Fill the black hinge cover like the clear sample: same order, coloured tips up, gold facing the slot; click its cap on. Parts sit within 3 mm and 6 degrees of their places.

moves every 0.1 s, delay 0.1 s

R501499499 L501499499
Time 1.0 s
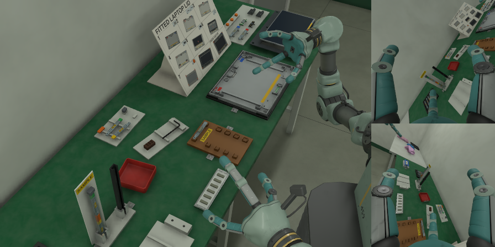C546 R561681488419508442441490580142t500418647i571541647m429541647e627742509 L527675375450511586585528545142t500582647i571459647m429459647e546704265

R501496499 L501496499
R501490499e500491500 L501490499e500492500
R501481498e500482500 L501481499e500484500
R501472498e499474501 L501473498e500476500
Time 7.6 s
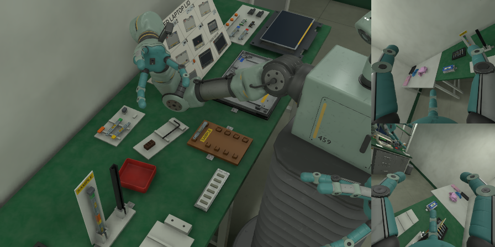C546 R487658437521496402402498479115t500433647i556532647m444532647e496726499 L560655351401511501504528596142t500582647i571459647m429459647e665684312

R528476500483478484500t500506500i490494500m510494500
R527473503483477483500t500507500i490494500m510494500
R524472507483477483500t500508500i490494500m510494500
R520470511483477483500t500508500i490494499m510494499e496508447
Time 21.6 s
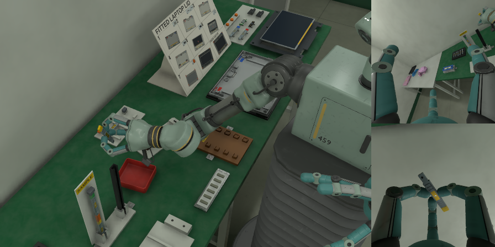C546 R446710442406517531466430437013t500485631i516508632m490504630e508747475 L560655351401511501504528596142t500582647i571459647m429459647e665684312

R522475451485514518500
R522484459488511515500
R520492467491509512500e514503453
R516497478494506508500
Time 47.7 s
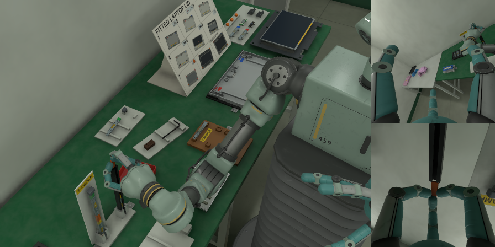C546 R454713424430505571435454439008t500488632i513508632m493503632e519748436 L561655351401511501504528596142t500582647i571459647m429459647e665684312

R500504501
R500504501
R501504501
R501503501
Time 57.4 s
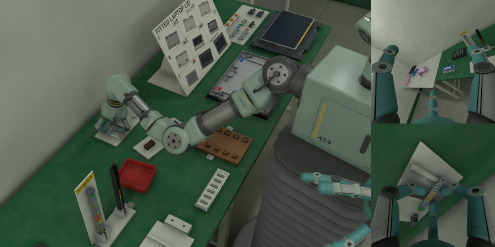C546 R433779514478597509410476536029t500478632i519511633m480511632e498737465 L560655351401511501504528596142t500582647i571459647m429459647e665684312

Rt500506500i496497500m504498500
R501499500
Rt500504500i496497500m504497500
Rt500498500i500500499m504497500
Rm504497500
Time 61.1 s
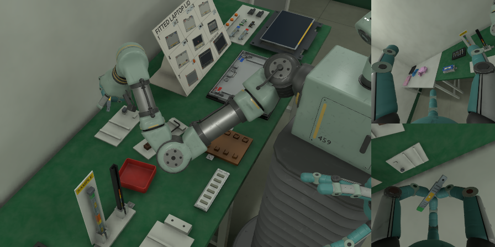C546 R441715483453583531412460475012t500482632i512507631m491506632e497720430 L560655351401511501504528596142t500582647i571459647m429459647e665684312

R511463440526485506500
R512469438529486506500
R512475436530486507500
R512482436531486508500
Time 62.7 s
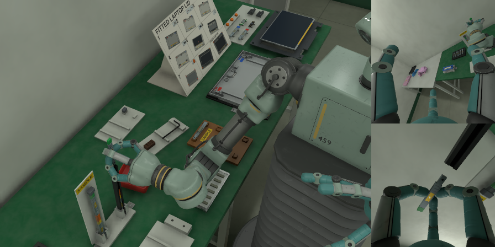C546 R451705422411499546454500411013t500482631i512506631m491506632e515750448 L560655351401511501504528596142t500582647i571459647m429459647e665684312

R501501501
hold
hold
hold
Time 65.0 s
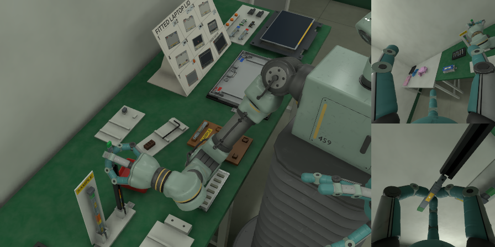C546 R451709423410497545455500410013t500482631i512506631m491506632e516752452 L560655351401511501504528596142t500582647i571459647m429459647e665684312

R500504501
R500505501
R500504501
R501504501
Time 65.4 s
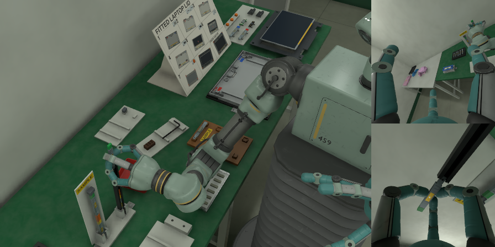C546 R451711423410497544456500410013t500482631i512506631m491506632e517752453 L560655351401511501504528596142t500582647i571459647m429459647e665684312

R501504501
R501505501
R500505501
R500505501
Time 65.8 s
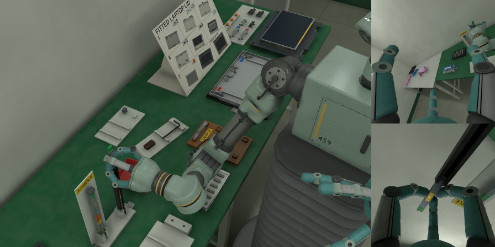C546 R451713423410497544456500410013t500482631i512506631m491506632e518753453 L560655351401511501504528596142t500582647i571459647m429459647e665684312

R500504501
hold
hold
hold
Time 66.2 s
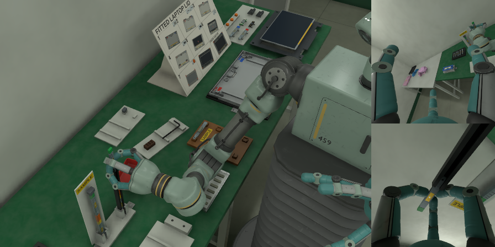C546 R450715423410497544456500410013t500482631i512506631m491506632e519753454 L560655351401511501504528596142t500582647i571459647m429459647e665684312

hold
hold
hold
R500499502
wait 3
R501498501t500505497i501498500m502496498
R501497501t500502499i500499500m501498499
R501495501t500499500i501500500m499500500
R500494501t500498500i502501500m498501500
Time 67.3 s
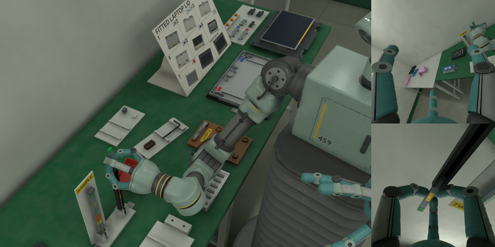C546 R450714423410497544456500410013t500481632i512507631m491506632e518753454 L560655351401511501504528596142t500582647i571459647m429459647e665684312

R500494501t500497500i503502500m497501500
R501494501t500496500i504502500m496502500
R502494501
R504495500t500499500i503502500m494503500
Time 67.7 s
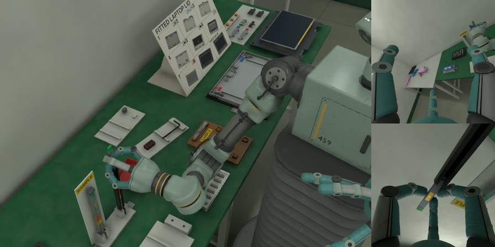C546 R450712423410497544456500410021t500477632i515508631m488508632e518753453 L560655351401511501504528596142t500582647i571459647m429459647e665684312

Rt500502500i502502501m494503500
hold
Ri501501501
Rm499500501
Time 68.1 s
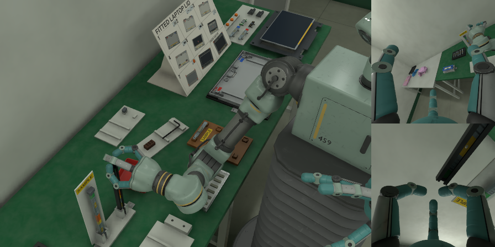C546 R451712422410497544456500410026t500478632i518510632m482511632e518753453 L561655351401511501504528596142t500582647i571459647m429459647e665684312

Rt500500501
R500498501
R498494501500499499500t500503499i497498499m503498498
R494489501500497499500t500501500i500500501m501499500
R487480503500494497500
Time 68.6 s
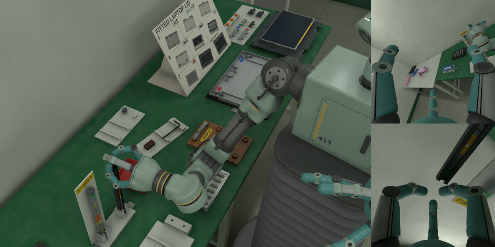C546 R450710422410498543457500410023t500480632i517510632m483510632e517752452 L561655351401511501504528596142t500582647i571459647m429459647e665684312

R479474507500491495500e476484507
R468472518500487490500e471481519
R461477531501483486500e470480534
R462492546503482484500
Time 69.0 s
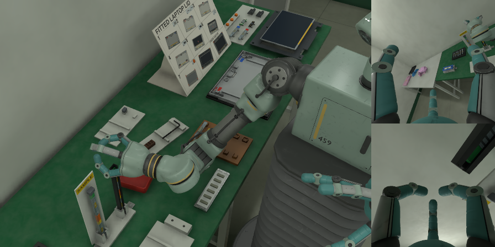C546 R440702427405508530470505405025t500480633i518510633m482510633e508746458 L560655351401511501504528596142t500582647i571459647m429459647e665684312

R469508555504483483500
R477522559505485482500
R483530559506487482500
R488535558506489483500
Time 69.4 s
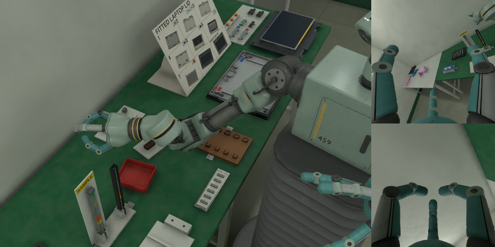C546 R429709447405528512492515402025t500480633i518510633m482510633e506744482 L560655351401511501504528596142t500582647i571459647m429459647e665684312

R492537557506490483500
R495539556506491482500
R497540556506491482500
R499540556507492482500
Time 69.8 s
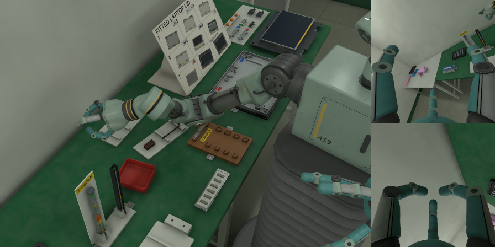C546 R426724467412547504508523403025t500480633i518510633m482510633e513742505 L560655351401511501504528596142t500582647i571459647m429459647e665684312

R501540556507492482500
R503540555507493481500
R504539555506493480500
R506539556506493478500
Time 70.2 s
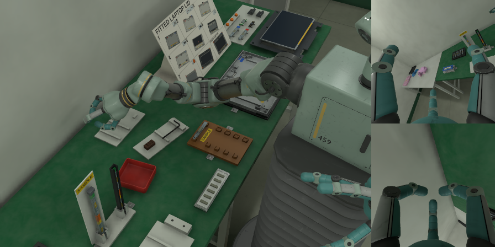C546 R427740487425566501523528407025t500480633i518510633m482510633e520737520 L560655351401511501504528596142t500582647i571459647m429459647e665684312

R508538557506494477500e507484523
R511537557506494476500
R514535556505494474500
R516532556504495472500
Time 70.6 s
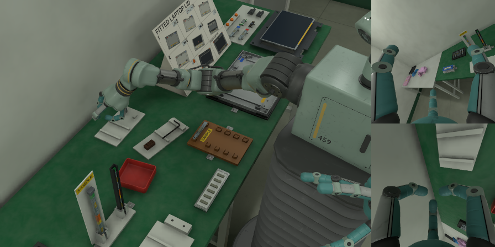C546 R430754507447585501539525411025t500480633i518510633m482510633e522731529 L560655351401511501504528596142t500582647i571459647m429459647e665684312

R518529555503496471500
R519523550502497472500
R520517543500498473500e480472504
R518511534499499477500
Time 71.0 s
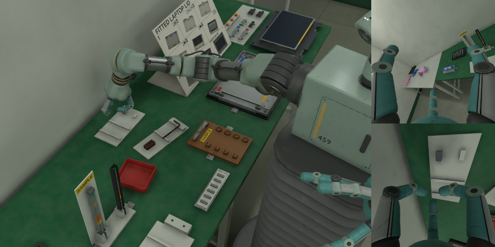C546 R437765526480598502550512414025t500480633i518510633m482510633e517720533 L560655351401511501504528596142t500582647i571459647m429459647e665684312

R516507525499500482500
R511504517499500488500
R508502510499501492500
R505501505
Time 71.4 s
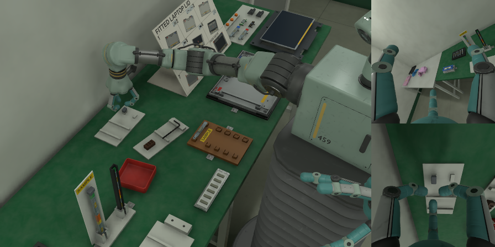C546 R442767533498600500551501414025t500480633i518510633m482510633e513715533 L560655351401511501504528596142t500582647i571459647m429459647e665684312

R503501502
R502501501
R501501500
R501500500
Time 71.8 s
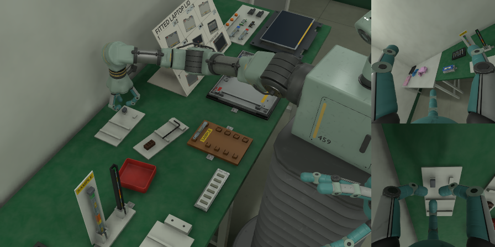C546 R442768534500600500551500414025t500480633i518510633m482510633e512715532 L560655351401511501504528596142t500582647i571459647m429459647e665684312

hold
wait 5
R502498499
hold
hold
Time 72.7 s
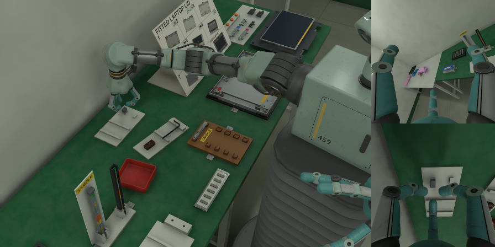C546 R442768533500600500551500414025t500480633i518510633m482510633e513715532 L560655351401511501504528596142t500582647i571459647m429459647e665684312

hold
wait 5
R501505501500499500500
R500511501
R500513501500499500500
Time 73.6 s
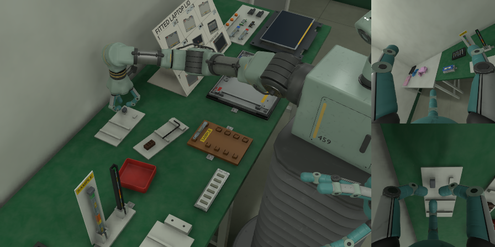C546 R442770533500600500551500414025t500480633i518510633m482510633e512716532 L560655351401511501504528596142t500582647i571459647m429459647e665684312

R500511500
R501508500
R502506500
R502504500
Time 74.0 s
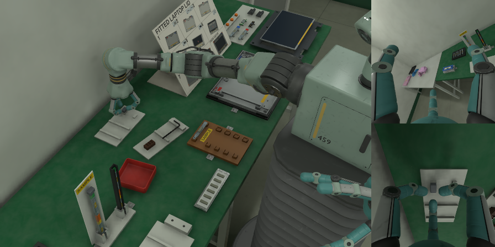C546 R442774533500600500552500414025t500480633i518510633m482510633e512717531 L560655351401511501504528596142t500582647i571459647m429459647e665684312

R502503500
hold
hold
hold
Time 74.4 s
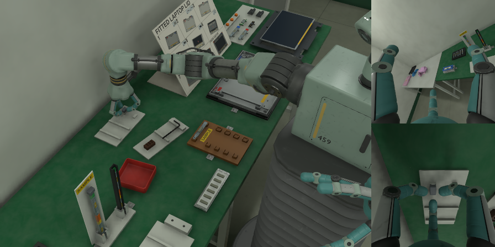C546 R442776533500600500552500414025t500480633i518510633m482510633e512718530 L560655351401511501504528596142t500582647i571459647m429459647e665684312

Rt500505500i495497500m505498500
hold
Rm505497500
Rt500504500i495497500m505497500
Rt500504500i495497500m504497500
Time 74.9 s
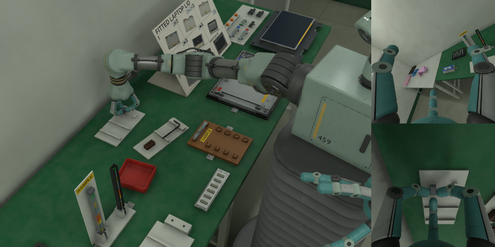C546 R442776533500600500552500414014t500485633i513508633m488507633e512718531 L560655351401511501504528596142t500582647i571459647m429459647e665684312

Rt500499500i500500499m505497500
Rm505497499
Rm505497499
Rm505497500
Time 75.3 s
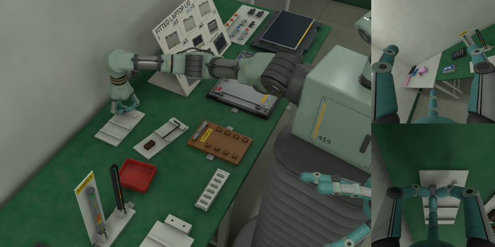C546 R442776533500600500552500414010t500484633i513508632m493504632e512718530 L560655351401511501504528596142t500582647i571459647m429459647e665684312

Rt500503499i497498499m501499499
Rm501499498
Rt500504498i496497498m501499497
Rt500503498m501499498
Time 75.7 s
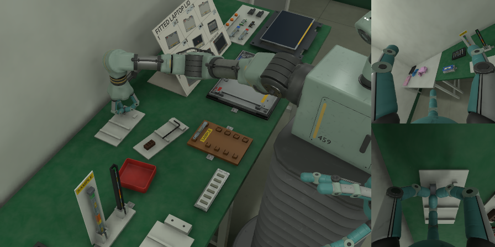C546 R442775533500600500552500414008t500485633i512508633m494503632e512718530 L560655351401511501504528596142t500582647i571459647m429459647e665684312

Ri497497498m501500500
hold
hold
R501497501
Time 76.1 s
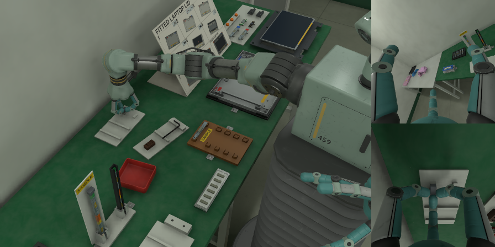C546 R442775533500600500552500414008t500485633i512508633m494503632e512718530 L560655351401511501504528596142t500582647i571459647m429459647e665684312

R501494500
R501490500
R501486500
R501484500
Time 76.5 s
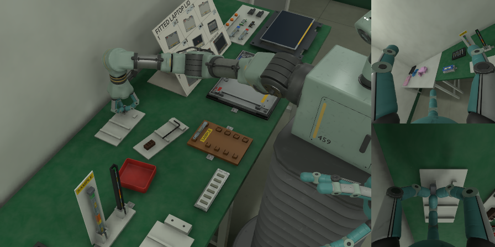C546 R442773534500600500552500414008t500485633i512508633m494503632e512717531 L560655351401511501504528596142t500582647i571459647m429459647e665684312

R501482499
R501483500
R501486500
R501491500
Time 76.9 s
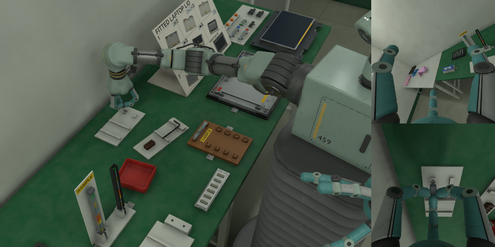C546 R442768534500600500552500414008t500485633i512508633m494503632e512714532 L560655351401511501504528596142t500582647i571459647m429459647e665684312

Ri496496497
hold
hold
R501495497499500502500
R501491493498500504500
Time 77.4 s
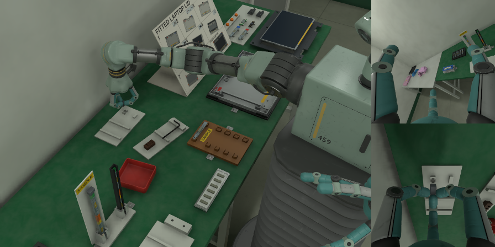C546 R442767533500600500552500414008t500485633i512508633m494503632e512714533 L560655351401511501504528596142t500582647i571459647m429459647e665684312

R501484484496500508500
R502476475495499512500
R502467464493499516500
R503460456492499519500
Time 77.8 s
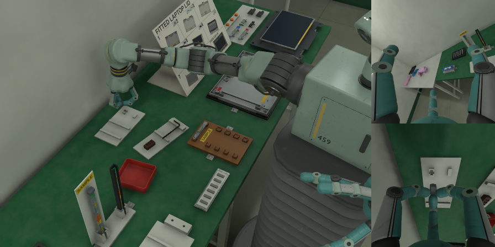C546 R442761527489599495552502415008t500485633i512508633m494503632e518717536 L560655351401511501504528596142t500582647i571459647m429459647e665684312

R503456450491499519500e514513502
R503454448492499517500e508509500
R504454446493498514500t500503498i496496496e499500499
R505455445494498511500e492492500
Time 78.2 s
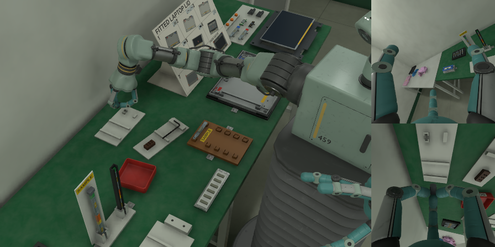C546 R442746509467593485552505415008t500485633i512508633m494503632e522720536 L560655351401511501504528596142t500582647i571459647m429459647e665684312

R506456444496498508500
R507458444497499506500
R507459442498499503500
R508462441499498500500
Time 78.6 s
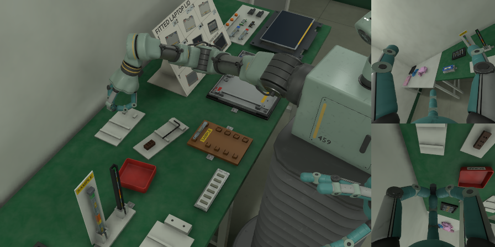C546 R444730488458589481553507415008t500485633i512508632m494503632e515712536 L560655351401511501504528596142t500582647i571459647m429459647e665684312

R508464439500498497500
R509467438501498494500
R509470436502499492500
R509473434504499489500
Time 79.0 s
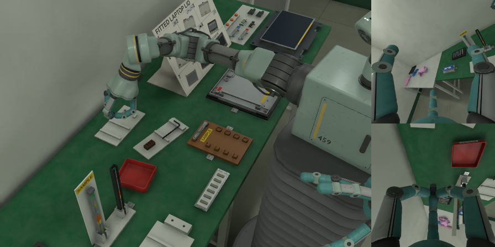C546 R446718466462590480555505417008t500485633i512508632m494503632e501691530 L560655351401511501504528596142t500582647i571459647m429459647e665684312

R509478433505499486500
R508482432506499484500
R507489435506499483500
R507493439506499483500
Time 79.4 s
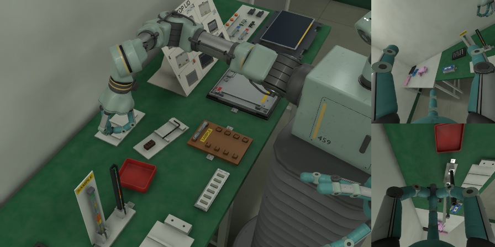C546 R450712442479597487556501417008t500485633i512508632m494503632e487665511 L560655351401511501504528596142t500582647i571459647m429459647e665684312

R506498449506499484500
R505500458505500487500
R504503471503500490500
R503503482501500494500
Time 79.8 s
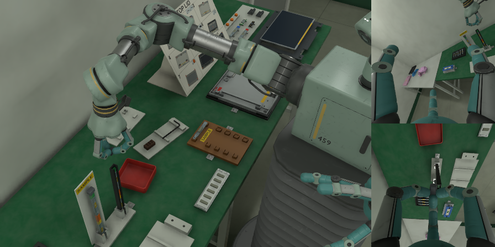C546 R452711424498600495556497417008t500485633i512508632m494503632e482652490 L560655351401511501504528596142t500582647i571459647m429459647e665684312

R502502492
R501501498500500499500
R501501500
hold
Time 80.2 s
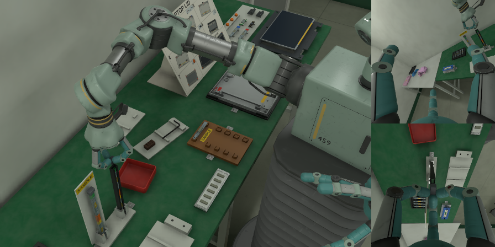C546 R453713421502600496556495417008t500485633i512508632m494503632e482652487 L560655351401511501504528596142t500582647i571459647m429459647e665684312

R501500500
hold
hold
hold
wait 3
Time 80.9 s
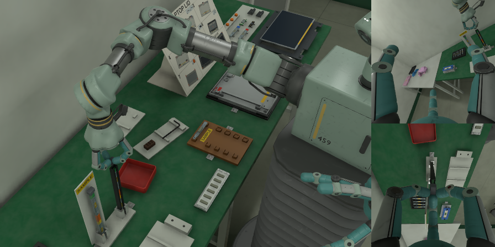C546 R452713421502600496556495417008t500485633i512508632m494503632e482652487 L560655351401511501504528596142t500582647i571459647m429459647e665684312

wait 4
R502499501499499501500
R503501501499499503500
R503501501498499504500
R503502501498499504500
R502501501499499503500
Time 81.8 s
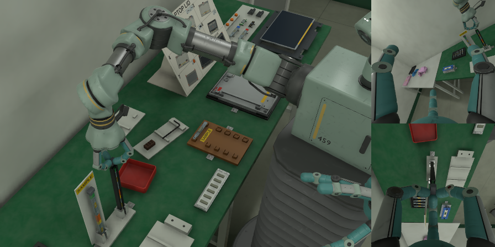C546 R453714421499600494557496418008t500485633i512508632m494503632e482653489 L560655351401511501504528596142t500582647i571459647m429459647e665684312

R502501501500500502500
R501501501
R501502500
R501503500
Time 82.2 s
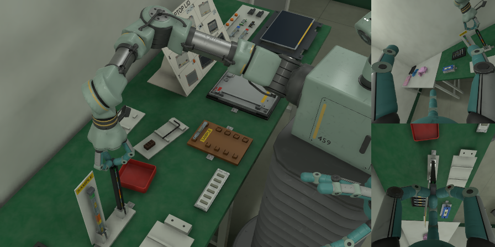C546 R453715421497600494558497418008t500485633i512508632m494503632e482654490 L560655351401511501504528596142t500582647i571459647m429459647e665684312

R502503500
R502502501
R502502501
R501502501
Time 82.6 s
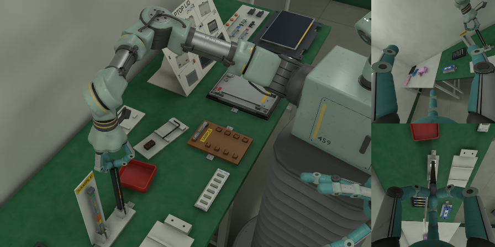C546 R453717421497600494557497418008t500485633i512508632m494503632e482654490 L560655351401511501504528596142t500582647i571459647m429459647e665684312

R501502501
R501501500
hold
hold
